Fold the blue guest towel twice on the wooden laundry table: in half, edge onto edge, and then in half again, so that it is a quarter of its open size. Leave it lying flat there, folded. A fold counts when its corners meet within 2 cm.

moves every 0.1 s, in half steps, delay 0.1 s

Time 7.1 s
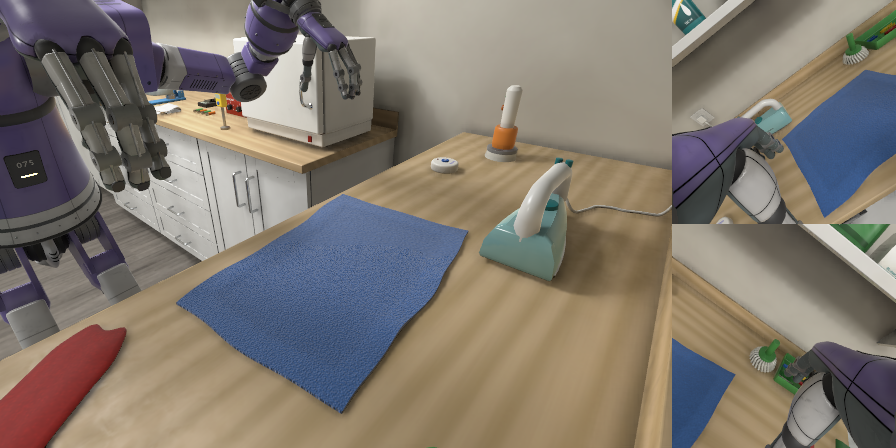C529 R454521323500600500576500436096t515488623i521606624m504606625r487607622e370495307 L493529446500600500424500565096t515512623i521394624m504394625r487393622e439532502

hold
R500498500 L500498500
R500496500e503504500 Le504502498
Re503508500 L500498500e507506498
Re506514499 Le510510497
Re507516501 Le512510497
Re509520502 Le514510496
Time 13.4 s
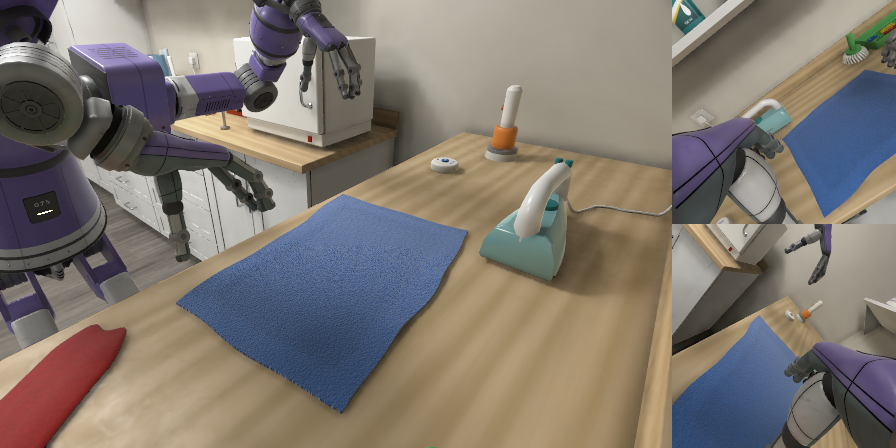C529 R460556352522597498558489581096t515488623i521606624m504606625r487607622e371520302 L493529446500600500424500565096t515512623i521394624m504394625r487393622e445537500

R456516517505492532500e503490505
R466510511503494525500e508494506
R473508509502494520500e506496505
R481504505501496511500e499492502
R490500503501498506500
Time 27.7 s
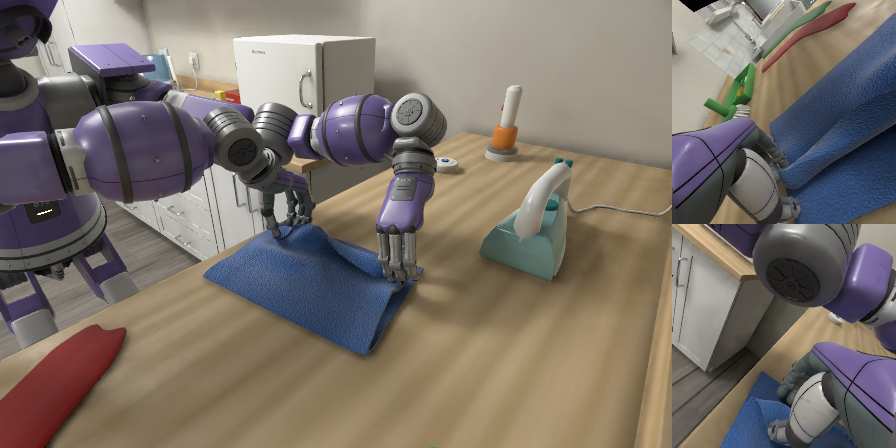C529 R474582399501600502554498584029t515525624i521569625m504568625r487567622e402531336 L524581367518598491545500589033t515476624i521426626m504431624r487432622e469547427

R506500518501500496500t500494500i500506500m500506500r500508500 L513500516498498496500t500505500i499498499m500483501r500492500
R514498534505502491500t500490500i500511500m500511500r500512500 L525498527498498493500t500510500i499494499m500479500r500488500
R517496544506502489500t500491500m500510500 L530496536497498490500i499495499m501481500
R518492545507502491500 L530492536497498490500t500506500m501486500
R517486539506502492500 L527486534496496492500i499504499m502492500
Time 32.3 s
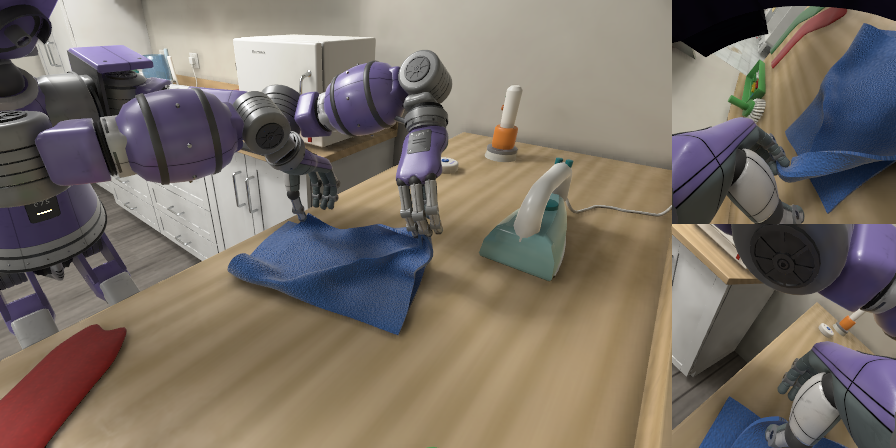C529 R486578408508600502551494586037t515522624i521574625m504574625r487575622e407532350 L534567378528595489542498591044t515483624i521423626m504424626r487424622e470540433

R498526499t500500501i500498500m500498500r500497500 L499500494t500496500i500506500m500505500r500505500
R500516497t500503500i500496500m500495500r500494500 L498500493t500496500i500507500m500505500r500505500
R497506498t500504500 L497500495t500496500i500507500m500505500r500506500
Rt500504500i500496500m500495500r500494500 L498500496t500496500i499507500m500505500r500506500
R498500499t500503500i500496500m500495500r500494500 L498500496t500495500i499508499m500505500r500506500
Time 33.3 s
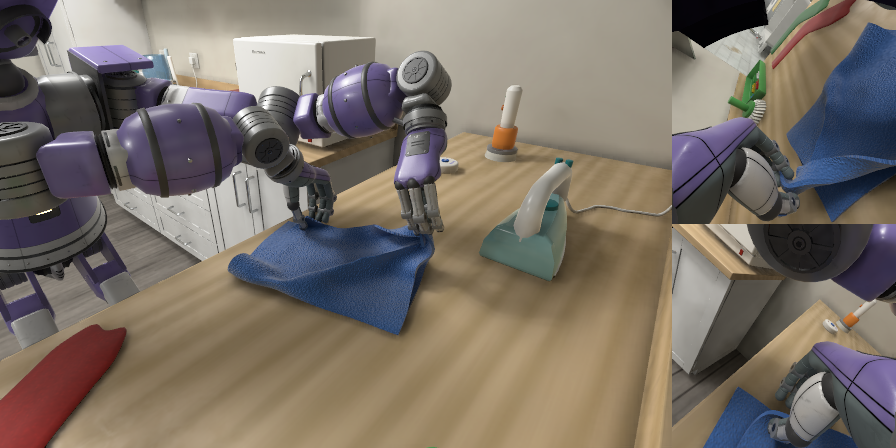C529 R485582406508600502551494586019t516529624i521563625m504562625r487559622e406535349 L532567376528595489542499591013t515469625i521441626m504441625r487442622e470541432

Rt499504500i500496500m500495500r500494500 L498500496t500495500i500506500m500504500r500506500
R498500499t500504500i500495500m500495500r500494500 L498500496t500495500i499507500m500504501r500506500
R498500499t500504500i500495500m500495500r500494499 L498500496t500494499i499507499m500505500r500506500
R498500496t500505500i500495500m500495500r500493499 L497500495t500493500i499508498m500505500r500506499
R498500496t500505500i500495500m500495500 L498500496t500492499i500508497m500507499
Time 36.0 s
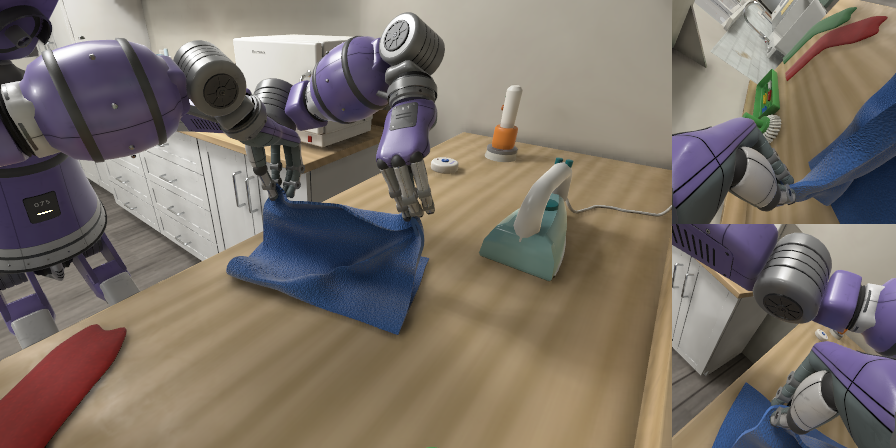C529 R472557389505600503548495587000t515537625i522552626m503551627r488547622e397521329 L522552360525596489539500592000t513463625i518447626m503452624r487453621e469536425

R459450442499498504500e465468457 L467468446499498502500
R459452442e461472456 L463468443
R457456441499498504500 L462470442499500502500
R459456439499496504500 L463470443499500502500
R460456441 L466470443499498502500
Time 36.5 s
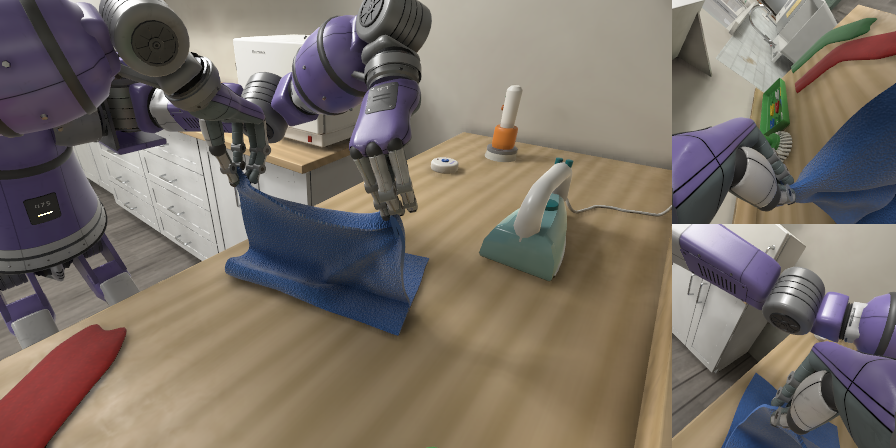C529 R461545374503600502547497588000t515537625i522553626m503551627r488547622e387515318 L513544345524596488538502592000t513463625i518447626m503452624r487453621e467532415

R461462443499498504500 L467474446499498502500
R465464447 L468474447
R470468454e473484479 L473478456499500502500
R483482474499498502500e483486489 L484486475
R493492492 L495496491
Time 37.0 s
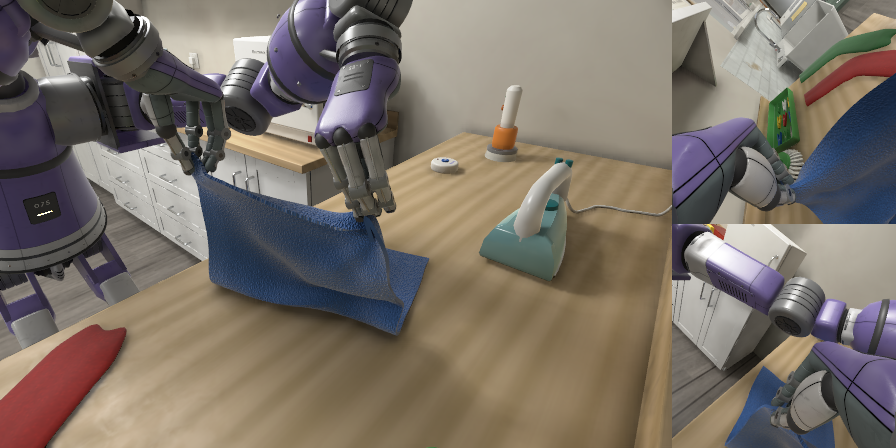C529 R453536362501600502546498589000t515537625i522553626m503551627r488547622e381513312 L506538334523597488538503593000t513463625i518447626m503452624r487453621e463527408

R500502500
hold
hold
hold
hold
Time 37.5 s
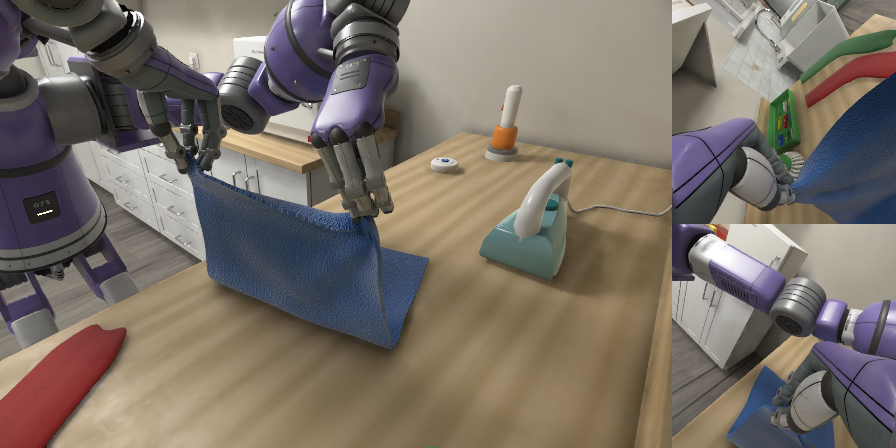C529 R453536361501600501546498589000t515537625i522553626m503551627r488547622e380512311 L505538333523597488538503593000t513463625i518447626m503452624r487453621e462526407

hold
L500500500
hold
hold
hold
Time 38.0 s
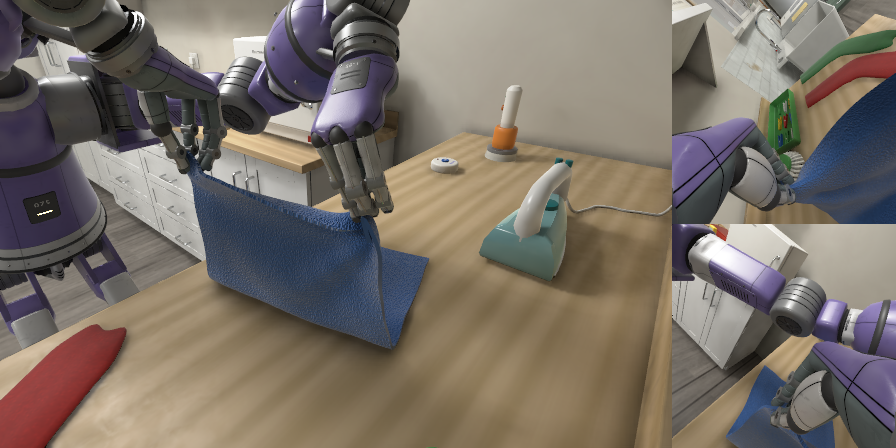C529 R453536362500600501546498589000t515537625i522553626m503551627r488547622e380512311 L506538333523597488538503593000t513463625i518447626m503452624r487453621e463526407

hold
hold
hold
hold
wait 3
R510516520 L511516519502500501500
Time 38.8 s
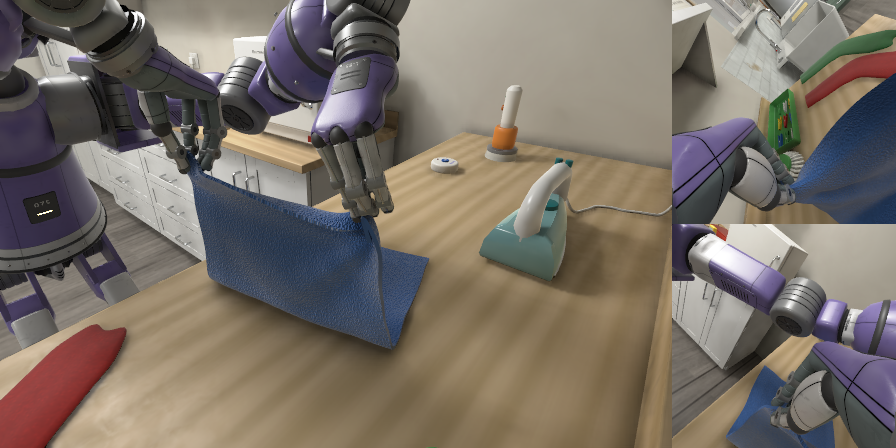C529 R453536362500600501546498589000t515537625i522553626m503551627r488547622e380512311 L506538333523597488538503593000t513463625i518447626m503452624r487453621e463526407

R521532542501502498500 L520532536
R528544558 L528542548500500503500
R530546562 L530544552500500503500
R529550561501502498500e532514528 L529544554503500502500
R530550562500502497500 L529548554503500502500
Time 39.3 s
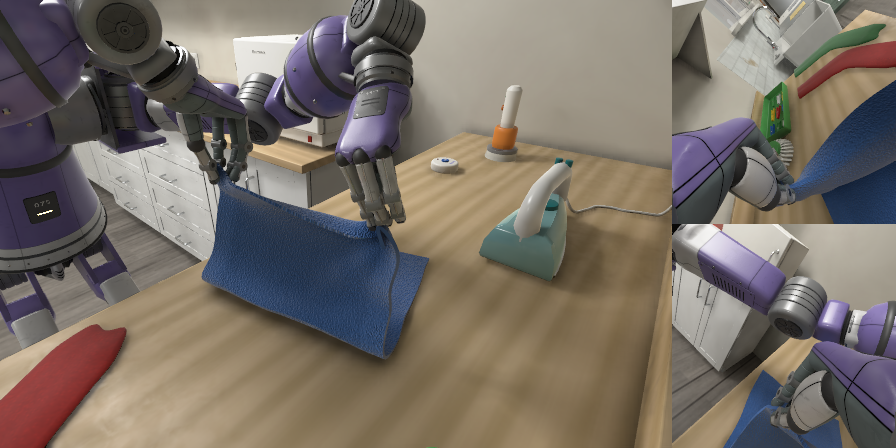C529 R459546373501600502546498589000t515537625i522553626m503551627r488547622e386515316 L511547344521597489538502593000t513463625i518447626m503452624r487453621e466533414

R529552564500502497500 L531548555
R530554565 L532552556500500503500
R530556562501502496500 L532552553503500502500
R529558561e530522536 L529554551503500502500
R527558557501502496500e527520539 L527552549
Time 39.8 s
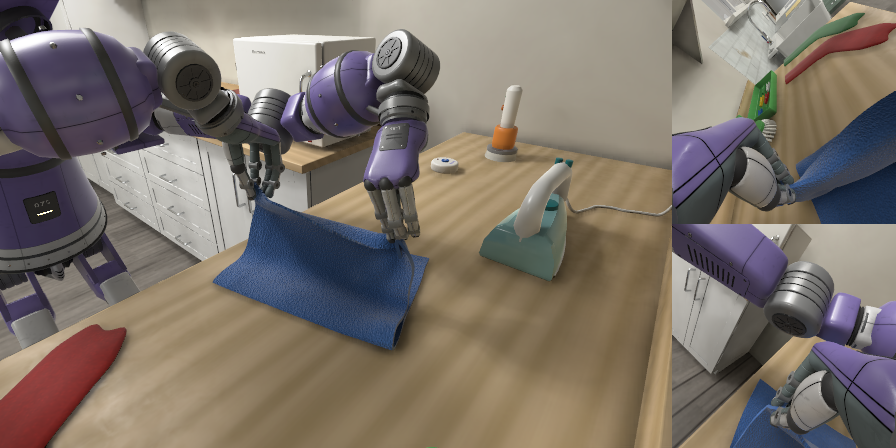C529 R467561391504600502548497588000t515537625i522553626m503551627r488547622e396522326 L520562359519598491538501593000t513463625i518447626m503452624r487453621e469541424

R527560557 L528554552502500501500
R528558552500502497500 L527552547
R524554550499502494500 L525550543502500501500
R521550545 L523544539
R517542536 L520536533503498500500
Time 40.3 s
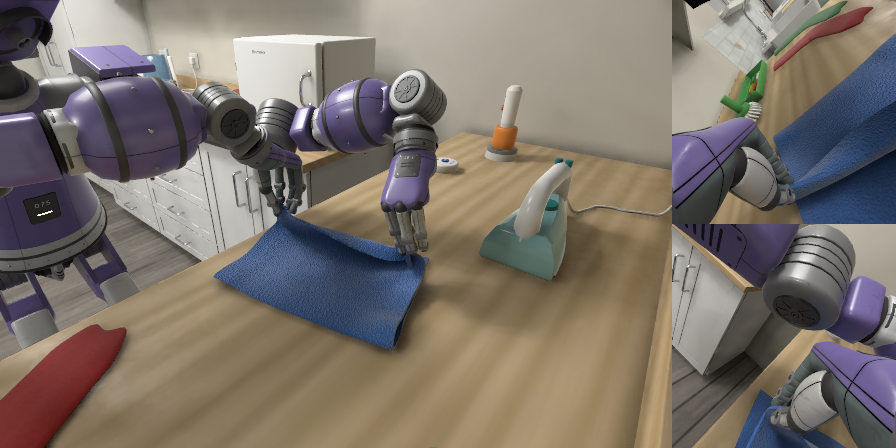C529 R473575404506600502549496587000t515537625i522553626m503551627r488547622e401527335 L526574370517598492538501593000t513463625i518447626m503452624r487453621e469546430

R515536530500502497500 L516530528
R513528523 L512524520
R507516513 L506516512
hold
hold
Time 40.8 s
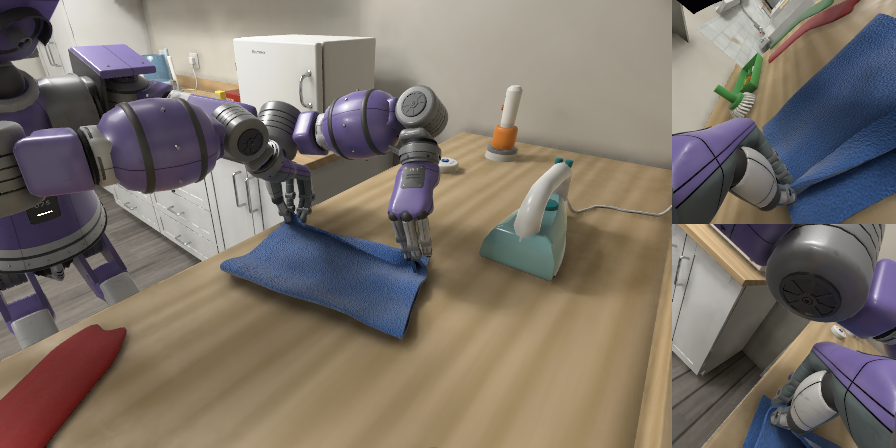C529 R476582410508600501550495587000t515537625i522553626m503551627r488547622e404532342 L529580376518598493537500593000t513463625i518447626m503452624r487453621e469548432

hold
L502502501
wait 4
Lt505477492i502512496
Lt519471489i503493502m500492504r499496502
Lt536462481i504458501m498461508r497478506
Lt544453469i506427486m498422498r493443502
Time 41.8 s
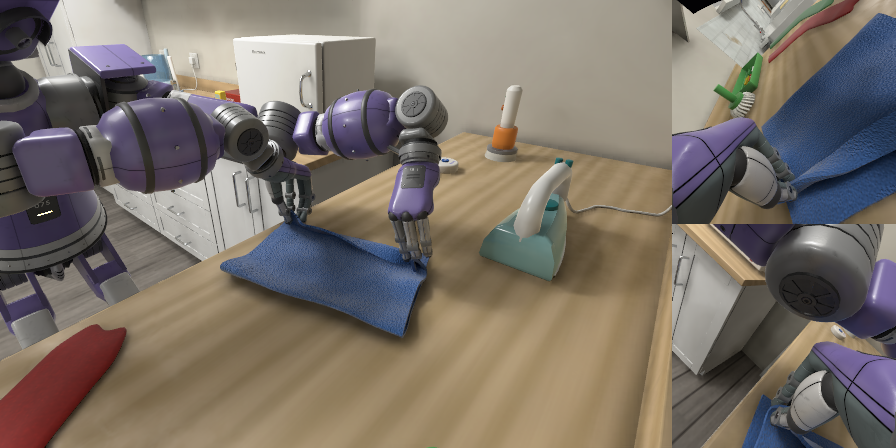C529 R476582410508600501550495587000t515537625i522553626m503551627r488547622e404532342 L529580376518598493537500593000t519457624i521440628m503448626r487451623e469548432

Lt532455460i505425469m501414481r493420485
Lt511465463i504450472m503436474r497428473
Lt499478476i501476480m503471481r502456473
Lt496489488i499499499r503485487
Lt498502502i495515513m500514509r502502501
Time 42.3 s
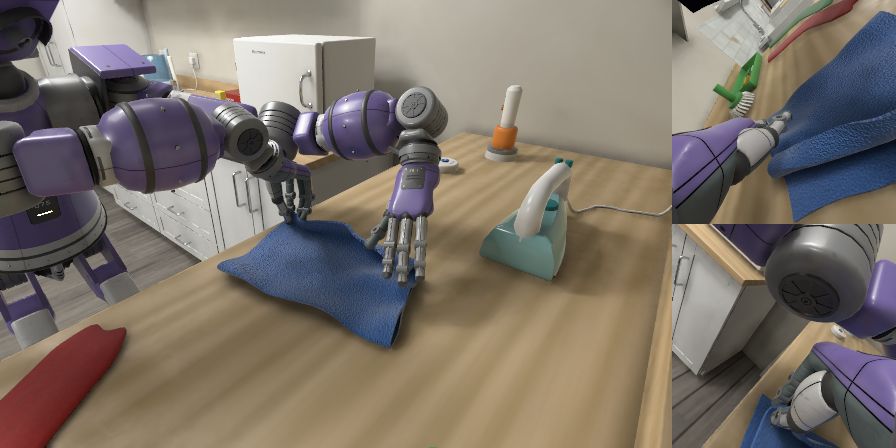C529 R476582410508600501550495587000t515537625i522553626m503551627r488547622e404532342 L529580376518598493537500593027t559398575i526359601m504353608r482358601e469548432

Lt497518511i491549527m500557517r502540519
Lt487533514i491576522m501593492r505585505
Lt475544506i496573509m502584458r507592469
Lt470541495r506561451
Lt478528495i502520496r503520462
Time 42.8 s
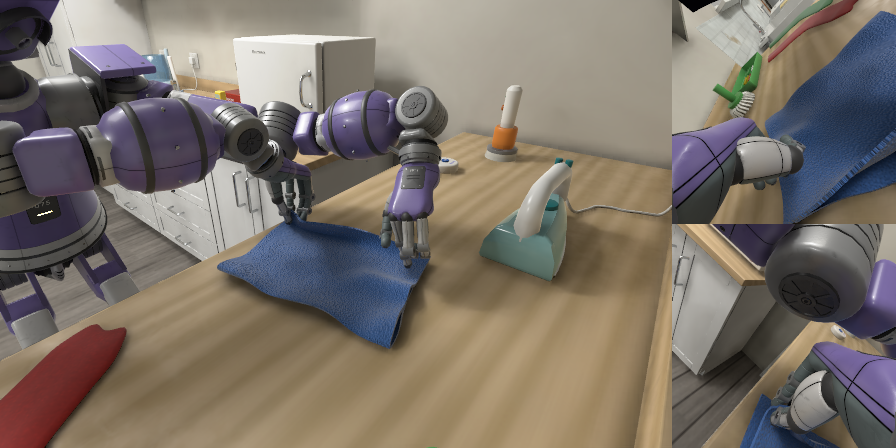C529 R476582410508600501550495587000t515537625i522553626m503551627r488547622e404532342 L529580376518598493537500593000t540434588i516440627m505452593r489453595e469548432

Li500506499
Lt496504498m500500495r500501494
Lt498502499i499500500r500500495
Lt498502499i500502499
Lt499501499r500499498
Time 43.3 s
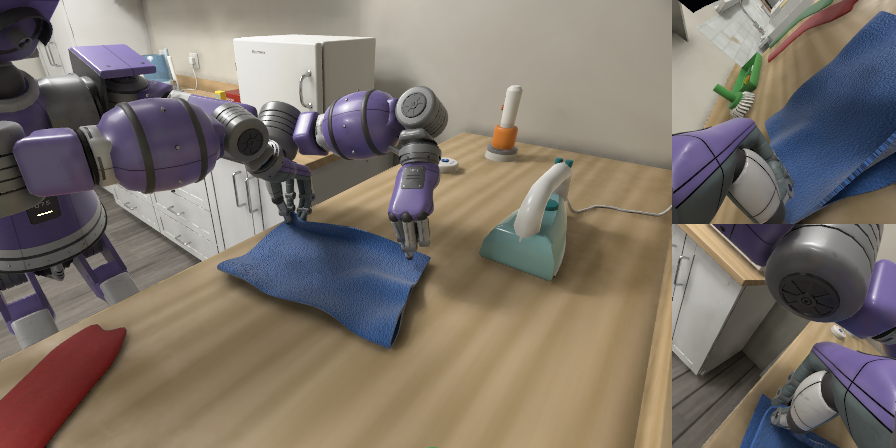C529 R476582410508600501550495587000t515537625i522553626m503551627r488547622e404532342 L529580376518598493537500593000t523455582i517451625m506456575r490461567e469548432

Lt499501498
Rt502521492i498488495m501493496r500502500 Li500501500
Rt501508496i499502499m501503498r499511501 Lt499500499i500502500
Rt500494499i500511500m501511498r500515500 Li500501500
Rt500489499i500511499m501511498r500516500 Li500499500
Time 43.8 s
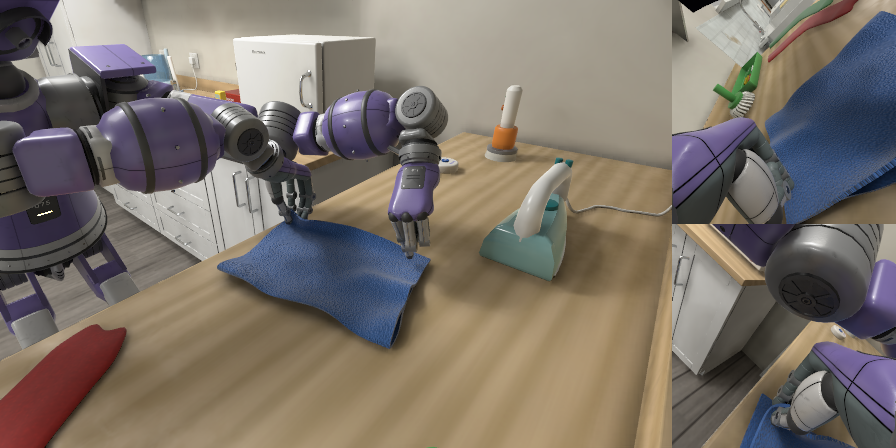C529 R476582410508600501550495587002t515538625i521555626m504554626r487553622e404532342 L529580376518598493537500593000t521456580i517453624m506456575r490460566e469548432

Rt500486500i500513498m500515499 Li500499500
Rt500492500i500507499m500508500r500507499
Rm500504501
Ri500500501
R502500504 L500506500i500498501
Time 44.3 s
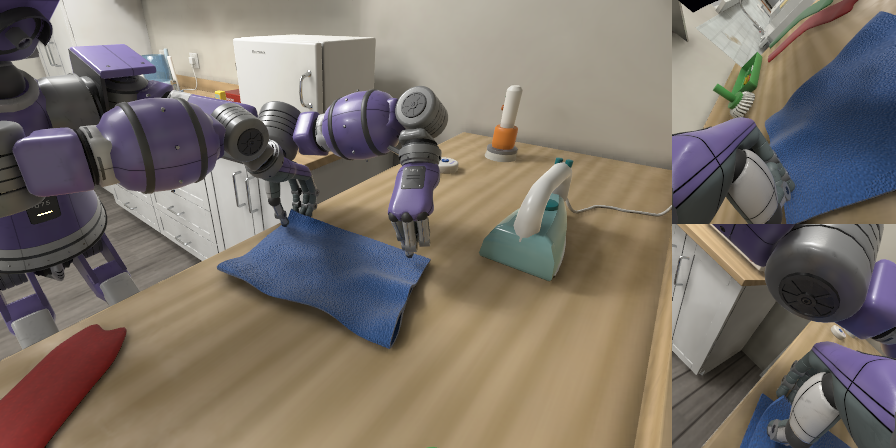C529 R476582410508600501550495587027t515526624i521568625m504568625r487568621e404532342 L529580376518598493537500593000t521456580i518455624m506456575r490460566e469548432

R501500511501500498500e501494506 L500514500
R504500518504500495500 L502518501
R505500519505500494500 L502516504
R504502521505502494500 L504512508
R505500522505502494500 L507504513
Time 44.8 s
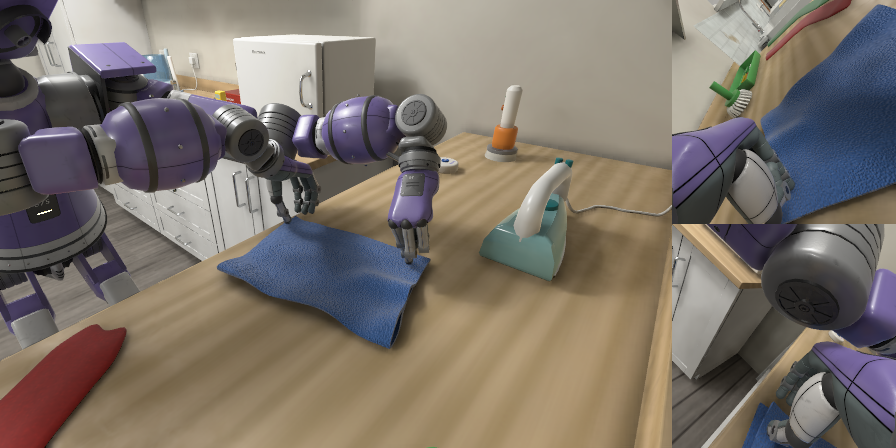C529 R477582413511599504550491586027t515526624i521567626m504567625r487568621e405532343 L529584376518598493537500593000t521456580i518453624m506456575r490460566e469549432

R504498524505502494500e500514503 L509502517i499500500
R504498521505502494500i500501500m500501500r500501500e502518504 L509502517
R505492519505502494500t500494501i500507500m500506500r500506500 L509494515
R505484517506502492500t500497501i500504500m500504500r500504500 L507482511e506476505
R503476512506502492500t500495500i500505500m500505500r500505500 L503468505e506472505
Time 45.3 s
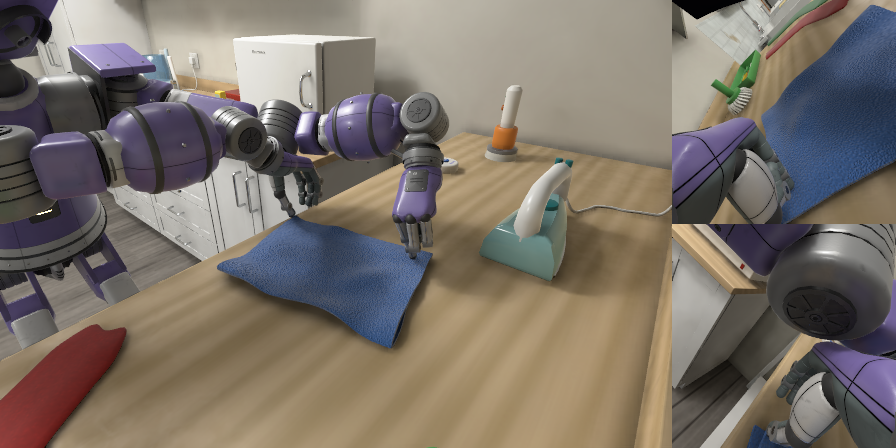C529 R479580419517598508551485585032t515523625i521571626m504571626r487571621e405534344 L531583380518598493537500593000t521456580i517452625m506456575r490460566e469547433

R501464506505502494500t500492500i500507500m500508500r500508500 L503448505e507462501
R500452503504500495500 L503432502e505450497
R500450500502500497500 L502426501
R498460499 L499444502
L498474499
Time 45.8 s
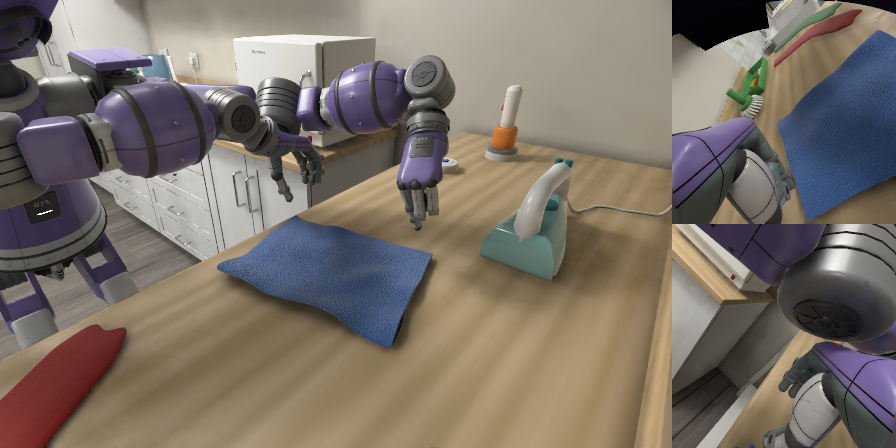C529 R479569420521597511550479584049t515515625i521579626m504579626r487580621e405529343 L532567381518598493537500593000t521456580i517452625m506456575r490460566e471535433

L500496500
hold
hold
R500500500 Lt500500503i500496501m500501501
Lt499502519i499485504m500499513r500501506
Lt497520539i500464504m499486534r499497529
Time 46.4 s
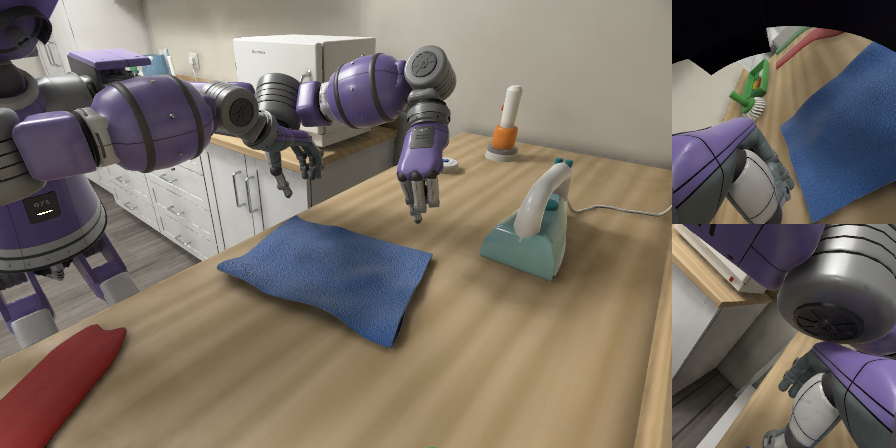C529 R479569420521597511551479584050t515515625i521579626m504580626r487580621e405529343 L532566381518598493537500593000t521456585i517450625m506457578r490460567e471535432

Lt495548540i502450501m498455547r498468552
Lt495553524i504455496m499447536r498438548
Li503473496m499456517r499438526
Lt499516498i503487496m500479502
Lt500506499i501494498m500487500r500485498
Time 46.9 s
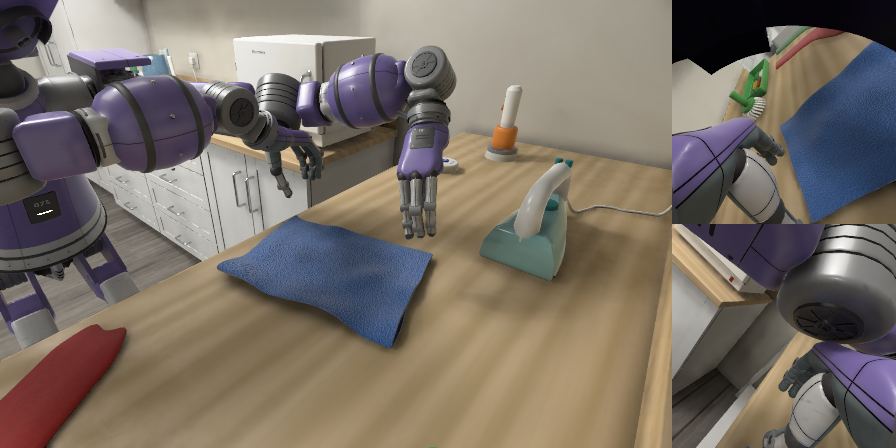C529 R479569420521597511551479584050t515515625i521579626m504580626r487580621e405529343 L532567381518598493537500593096t515510624i520397625m504401626r488398623e471535432

Li501497499
hold
hold
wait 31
R492496481499514502500t500498500i500502500m500502500r500502500 L489498514500486503500t500491501i500508501m500504499r500504500
R483492464500528503500 L475496529501472506500t500486501i500514501m500510499r500509500
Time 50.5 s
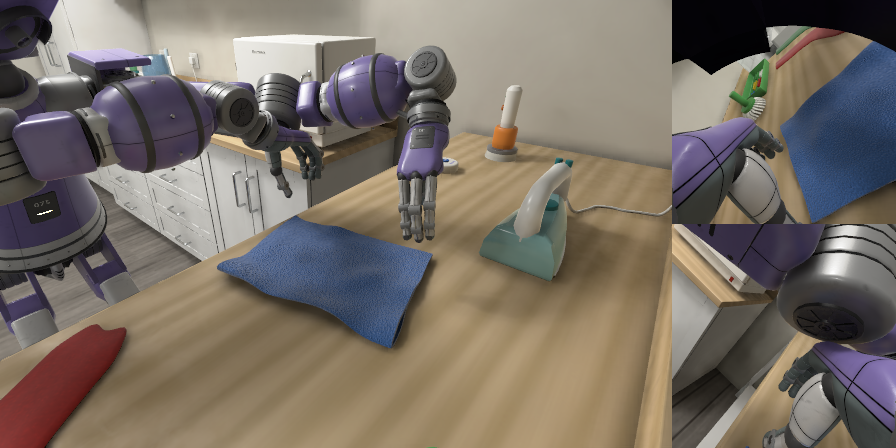C529 R479569420521597511551479584050t515515625i521579626m504580626r487580621e405529343 L532567381518598493537500593096t515512623i521394624m504394626r488393622e471535432

R476488456502534504500 L466494540499466507500t500484501i500515501m500512500r500512500
R475490455502536507500 L463492537498464509500t500487500i500513500m500513500r500512500
R476490450502536507500e477474461 L464494536498462509500t500488500i500512500m500513500r500512500
R476490453501536506500e477482464 L464494536498464506500t500493500i500505500m500512500r500512500
R478490454501536506500 L464494536498464506500t500495500i500504500m500505500r500505500
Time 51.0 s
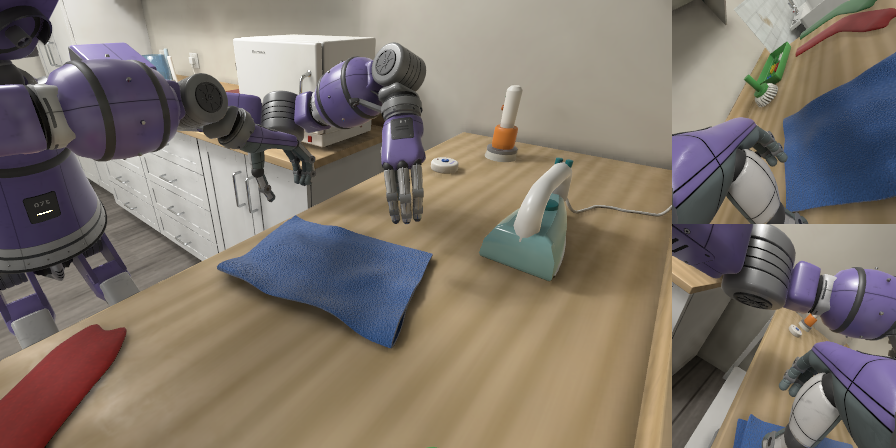C529 R474567409520598506573481566053t515513625i521581626m504581626r487582621e399520332 L524565390514599498508501600065t515492624i521414625m504410625r488409622e469547454

R478490454502538507500e479486471 L462494536497464508500m500505500r500505500
R478496454504538508500e484506472 L461498533497464508500t500494500i500504500m500499500
R479496455503538505500e486506476 L460498532497462508500t499500500i500501500m500501500r500501500
R482498458503536505500 L458500528497462508500m500501500r500501500
R483496461503536505500 L455498525495464506500t500502500
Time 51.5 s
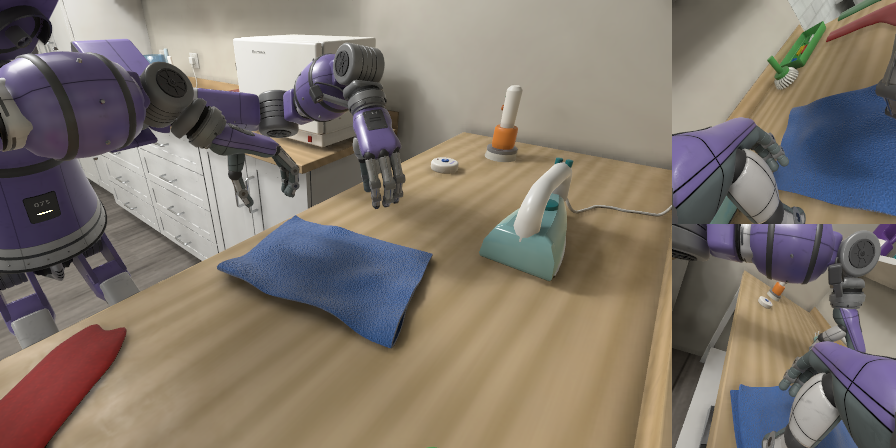C529 R468565397516599502591484537053t515513625i521581626m504581626r487582621e394519324 L514564399509600499475503597052t515485624i521420625m504417625r488417622e463548474

R483500461503536505500 L451502523495464506500t500501500
R484502462503536505500 L448502520495464506500
R486504463503536505500 L446504516495464506500
R489504466505536504500 L446504513495464506500
R489506466505536504500e496488499 L443506511493464505500
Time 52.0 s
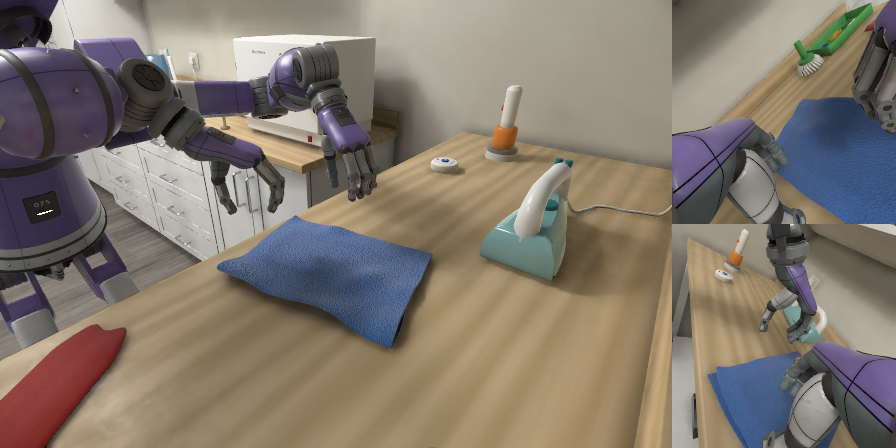C529 R463565387513599501599487506053t515513625i521581626m504581626r487582621e391517321 L501564404505600497445505583054t515487624i521419625m504418625r488418622e455541489

R490508467505538504500 L440508511493464505500
R489510469503536502500 L440512511493464505500
R489516469505536504500 L439516510493462505500
R490524467506536502500 L443522508493464502500
R490534467506536502500 L443532508493464502500e488488509
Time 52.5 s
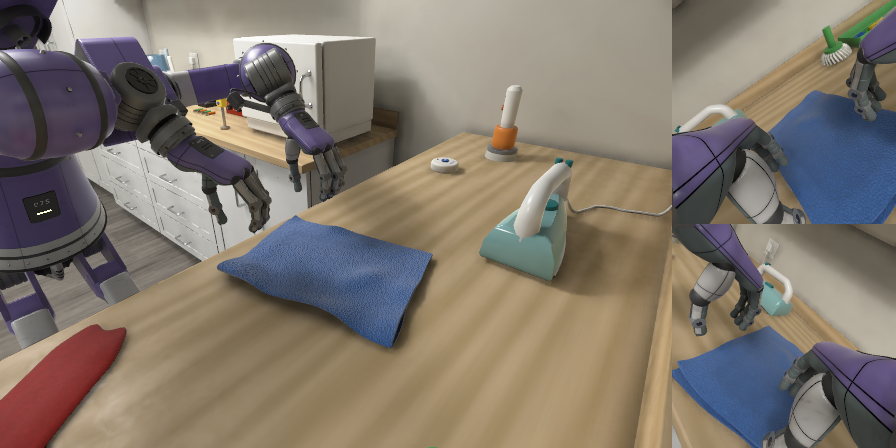C529 R460568377511599503595491469053t515513625i521581626m504581626r487582621e390517320 L484568407503600493419507558054t515487624i521419625m504418625r488418622e445527499

R493548479502524501500 L459546506495476503500
R497556490500512500500e509526502 L480556502498488503500
R500542500e506516502 L494542501
R500518500 L500518500
hold
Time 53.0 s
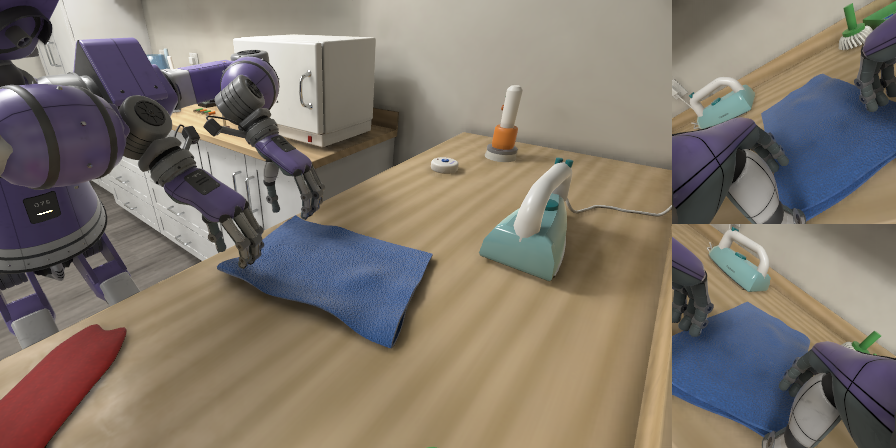C529 R459578373511599503589492455053t515513625i521581626m504581626r487582621e391522320 L477578408503599490411507545054t515487624i521419625m504418625r488418622e445528500

hold
R500502500 L500502500
R502514494 L498514499500498500500
R504528488500498503500 L498528496
R507534485 L498534496500498497500
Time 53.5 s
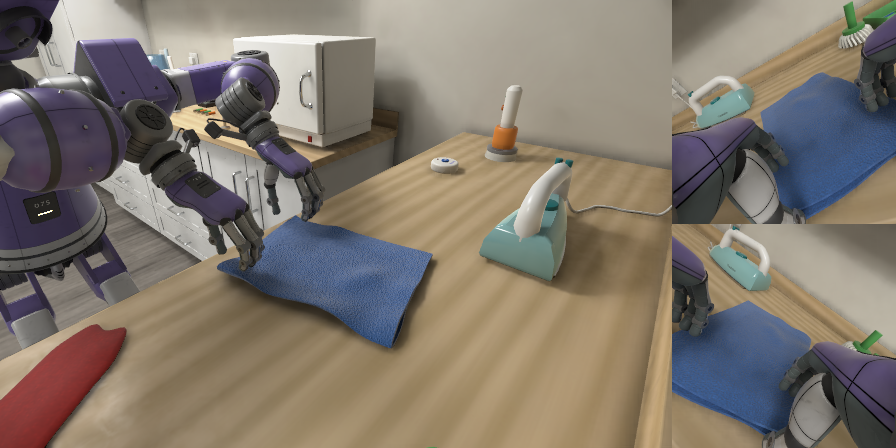C529 R459580373511599503589491455053t515513625i521581626m504581626r487582621e391522320 L477579408503599490411507545054t515487624i521419625m504418625r488418622e445528500

R506528489500498500500 L500530497500498497500
R502518494500498500500 L498520499
R501512498 L498512499
R501512498i500501500 L500510500
Lm500501501
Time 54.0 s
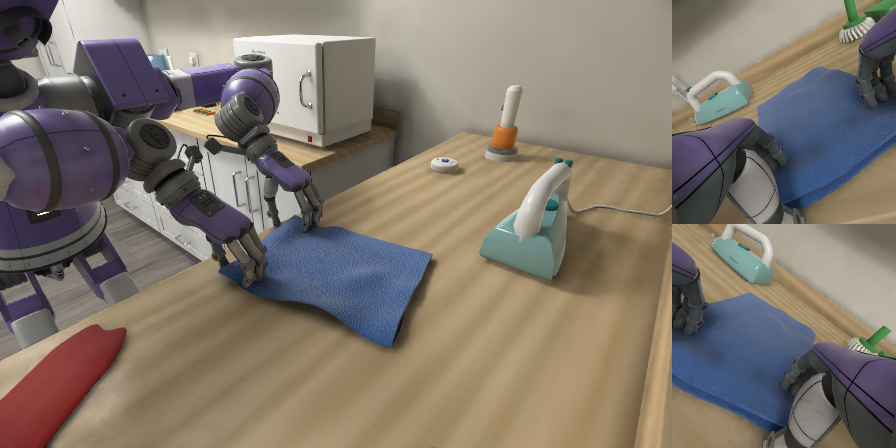C529 R460585371510599503590492457053t515513625i521581626m504581625r487582621e391526318 L476585408505599490411509544054t515487624i521419625m504418625r488418622e446531499

L501508498
R500508500
hold
R501510498t500502500i500498500m499498501r500498500 Lt500498500i500502500m500502500r500502500
R501510498500500500500t500505500i500495500m500495501r500495500 Lt500495500i500505500m500505500r500505500
R502508497498500499500i500495500m500495500 L502508497500500500500
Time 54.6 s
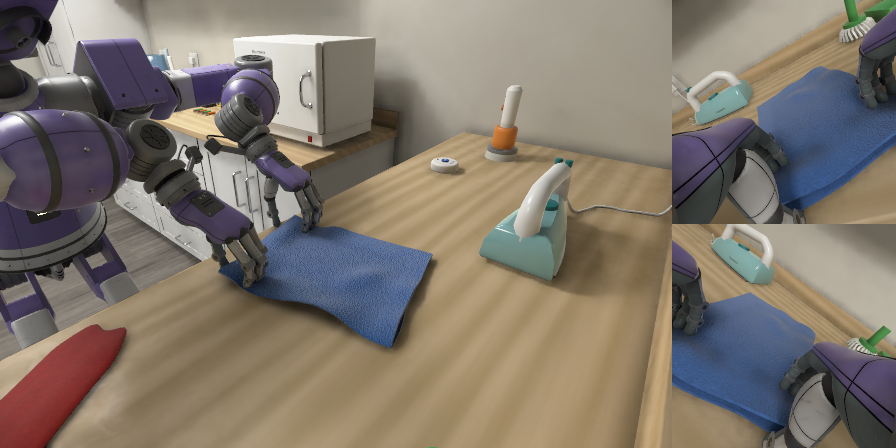C529 R460585371510599503590492457053t515513625i521580626m504581625r487582621e391526318 L477585407505599490411509544054t515488624i521420625m504419625r488418622e447531499

R505510497498500499500i500495500m500495500r500495500 L505508497498500499500i500505500r500505500
R505510497500500497500t500505500i500494500m500494500r500495500 L504508498500500497500t500495500i500505500m500505500r500505500
R505510497500500497500i500494500r500495500 L504508498500500497500i500505500m500505500r500505500
R505508497i500494500m500495500r500495500 L507510498500500497500i500505500r500505500
R505510497497502498500i500494500m500495500r500496500 L508508496497500498500i500505500m500504500r500505500
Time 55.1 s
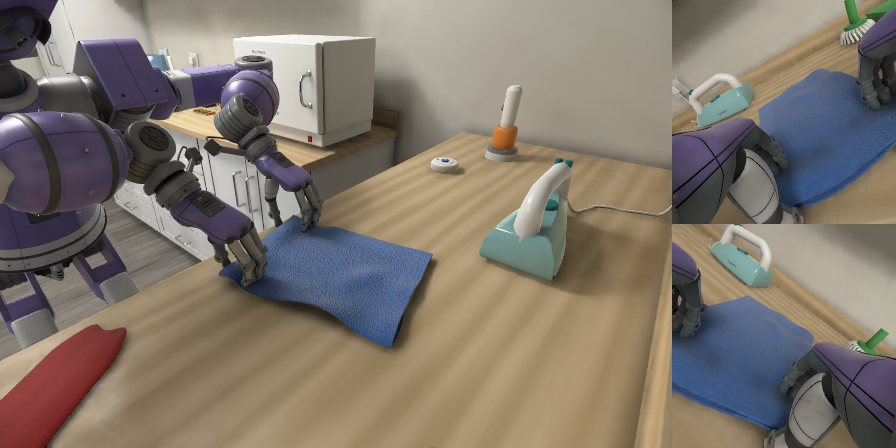C529 R461585370513599502590489457044t515515625i521574626m504574625r487574621e390527318 L477585407508599489411512544046t514486624i521425625m504425625r488426622e447531498

R507510498498502496500t500506500i500493500m500495500r500496500 L507508498498500496500t501495500i500505500m500504500r500505500
R505510497498500496500t500506500i500493500m500495500r500496500 L507508498498500496500t501494500i500505500m500504500r500505500
R508508496498500496500t500507500i500492500m500495500r500496500 L508508496498500496500i500506500m500504500r500505500
R508508496497500495500t500508499i500492499m500495500r500496500 L510508497498500496500t500494500i500506500m500504500r500505500
R508510496t500509499i500491499m500495500r500496500 L508508496498500496500t500494500i500506500m500504501r500505500
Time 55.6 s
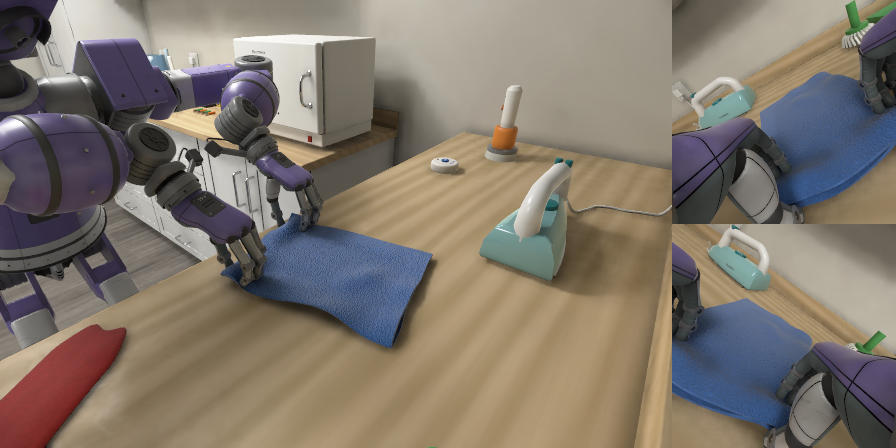C529 R462585370516599501589486457036t515516625i521566626m504567625r487567621e391527318 L478584406510599488411515544038t515484624i521432626m504431625r488433622e447531498

R505508497498500496500t500508499i500491499m500495500r500496500 L507508498498498496500t500494500i500507500m500504501r499505500
R507508495498500496500t500507500m500495500r500496500 L507508498498498496500t500493500i500507500m500504501r500506500
R505508497498500496500t500506500i500492499m500495500r500496500 L508508499498500496500t500493500i500508499m500505500r500506500
R505508497497500498500t499506500i500498499m500495500r500496500 L508508499498500496500t500492500i500508499m500505500r500506500
R505510497497500498500t499508500m500495500r500496500 L510508497498500493500t500492500i500508499m500505500r500506499
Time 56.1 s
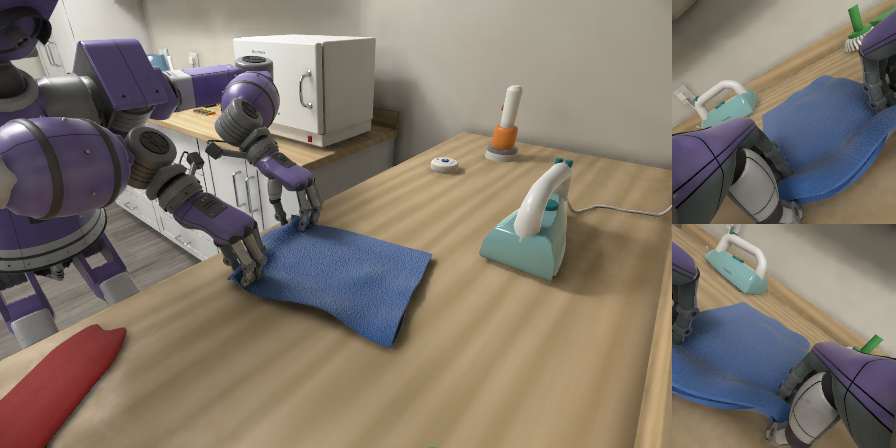C529 R464585369519598499589482457022t516522625i522558626m504560625r487561621e391527318 L480584406513598486412518543027t515480625i521439626m504438626r488441622e447531498

R507510498497500498500t499509499m500495500r500496500 L508508496t500491499i500507499m500505500r500506500
R507510495498500496500t499510499m499494499r500495500 L507508498498500496500t499490499i500508499m500505500r500506500
R507508495498500496500t499510499m499494499r500495500 L507508498t499492499i500503499m500505500r500505500
Rm500494500r500495500 Lt500495499m500505500r500505499
Rt499503499m500495500r500495500 L503508500500500500500m500505500
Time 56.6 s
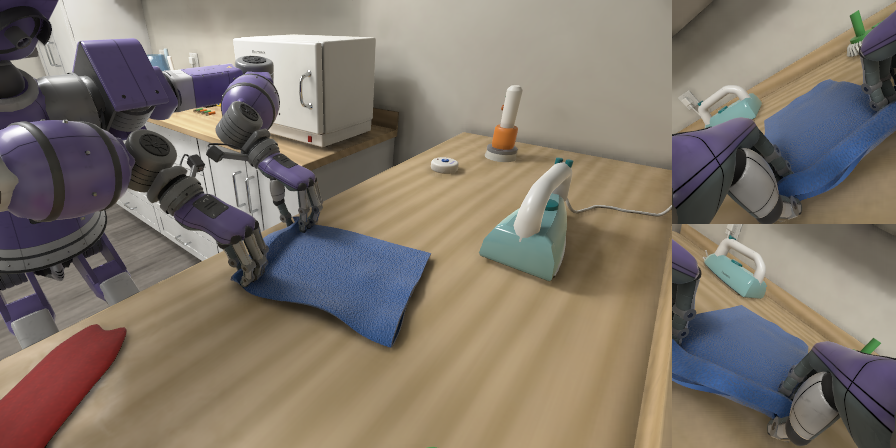C529 R465585369522597498588479458012t516528625i522558625m504553625r487554621e391528318 L481584405517597484412522543016t515476625i522445626m504445625r487449622e447532498

R502508497t501518495i499492498m501496498 Lm500503500
Rt503533487i498483493m501492495r500497500 Lt501481496i499509497m500503498r500501500
R501508498t505544478i498478489m501489493 L502510501t503466489i498517493m500507496
R500508500i499480490 Lt505456480i498524488m501510494
Lt505458480i498524488m501511494r500502500
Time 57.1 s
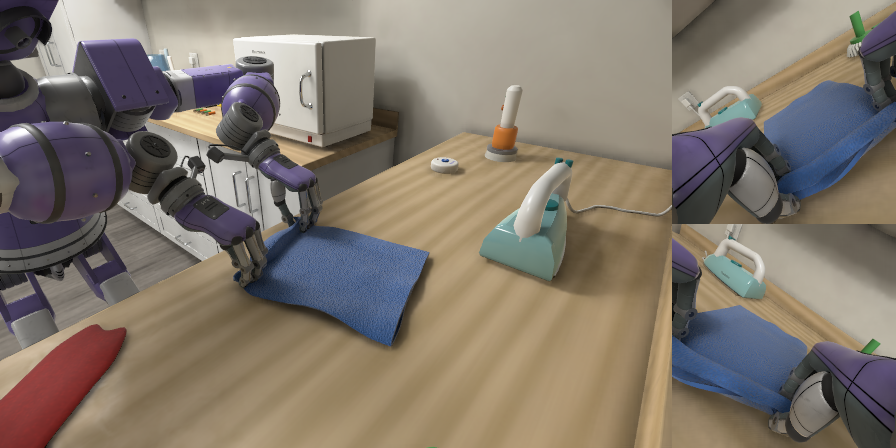C529 R465585368523597497588478458004t517533624i520552624m504551624r487549622e391528318 L482584405518597484413523543010t515472625i521447625m504448625r487451622e447532498

R501508498m502489495
R501508498500502500500t503540479i499481491m502488495r500498500
Lt505459480i498525488m500512495
Lm500513494r502507496
Rt503540479i499480490 Lt505458480
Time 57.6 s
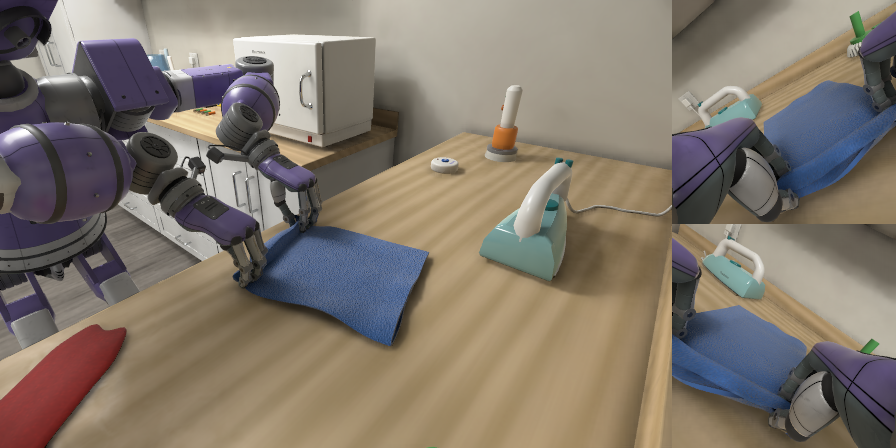C529 R466585368523597497588477457002t518534624i520552624m504550624r487549622e391528319 L482584405518597484413523543007t515470624i521448626m504448625r487451623e447532498

Rm501488494 Lt506457479i498526487m502513494
hold
Lm503513494
Lt505456479
R501506498 L502506501i497526487
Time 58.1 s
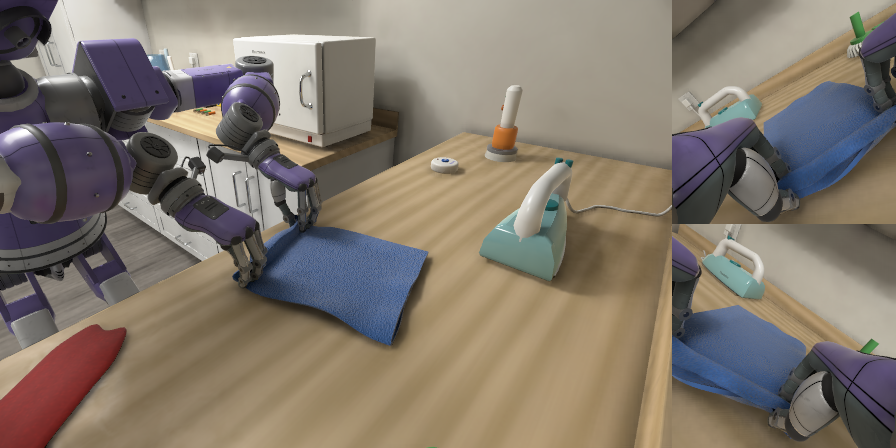C529 R465585368523597496588477457002t518534624i520552624m506550624r487548622e391528319 L482584405518597483413523543007t515471625i521449626m505449625r487454621e447532498

R504494498 L504496501
R507480498 L507482498t505455478m500514493
R511464496500500500500 L510466497
R511454493 L512454494r501504498
R517452491t502540479e497468500 L519450492
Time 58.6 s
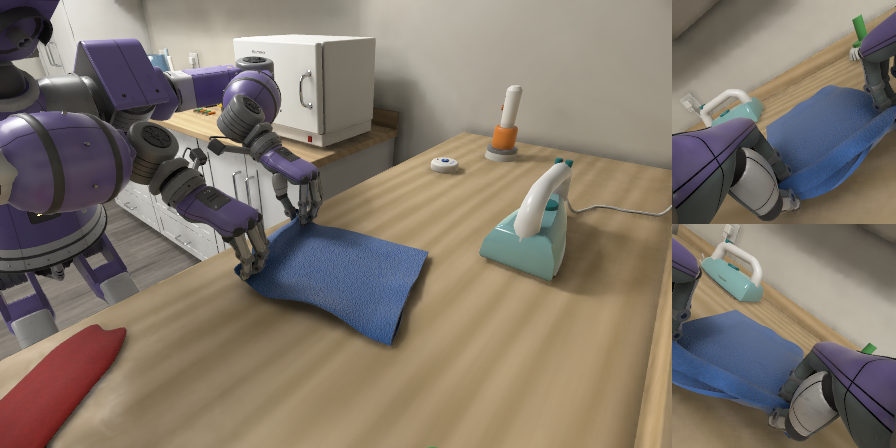C529 R467580368523597497588478457002t519534624i520552624m506550625r487548622e391526319 L483579404517597484412522543006t516472625i522450626m507450625r488455620e447532498

R527452485 L528452487
R539454483 L539456483
R547458476 L549458477
R554462474 L554462474
R554466474 L553468475
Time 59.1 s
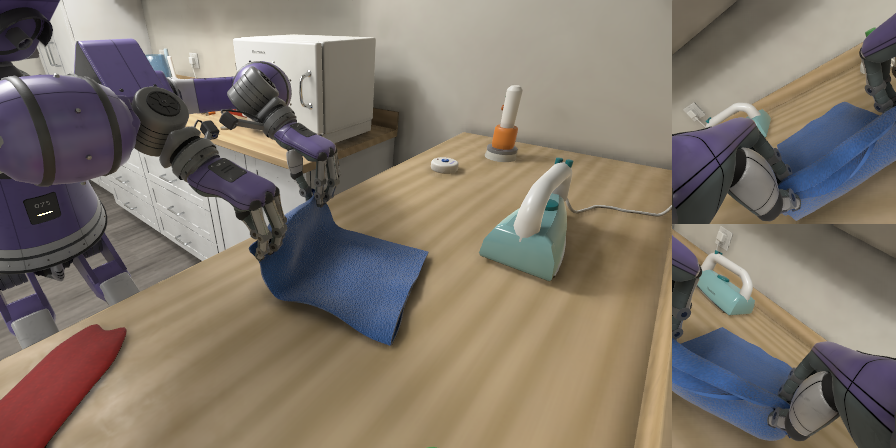C529 R476568363523597497588478457002t519534624i520552624m506550625r487548622e391520320 L492568400517597484412522543006t516472625i522450626m507450625r488455620e452538493

R535478482 L535478484
Re500492503
hold
R499500502
hold
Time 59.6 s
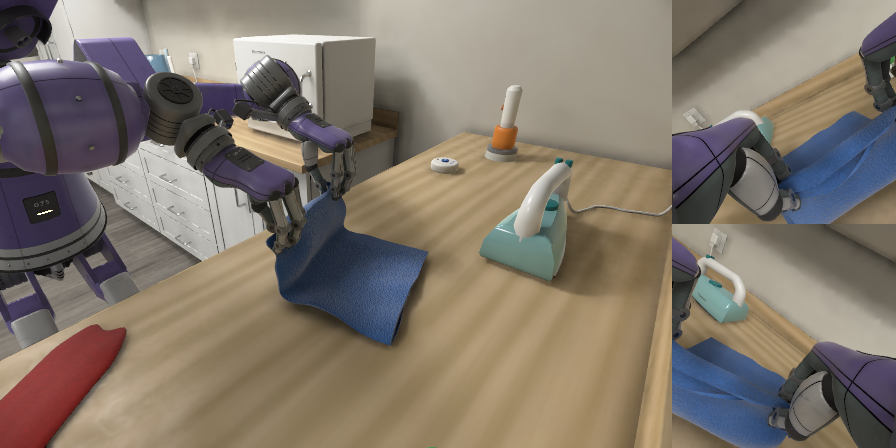C529 R482564360523597497588478457002t519534624i520552624m506550625r487548622e392519322 L498564397517597484412522543006t516472625i522450626m507450625r488455620e456543487

hold
hold
L500500500
hold
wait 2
R521502489502500501500 L523502490502500501500
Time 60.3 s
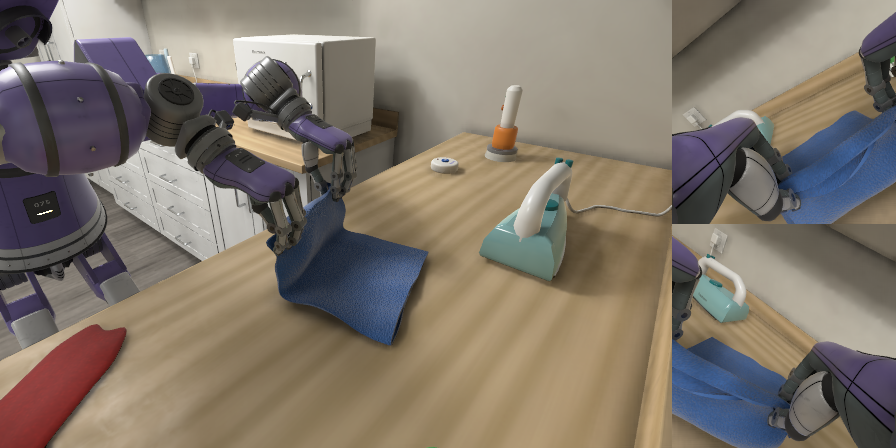C529 R482565361523597497588478457002t519534624i520552624m506550625r487548622e392519322 L498564397517597484412522543006t516471625i522450626m507450625r488455620e456543487

R543504478502500504500 L547504479502500504500
R555506472503500505500 L564508471504498508500
R556506471503498505500 L564508471504498508500
R556510471502498504500e523532529 L562510470504500508500
R555516469502500504500e524532534 L561516471503500505500
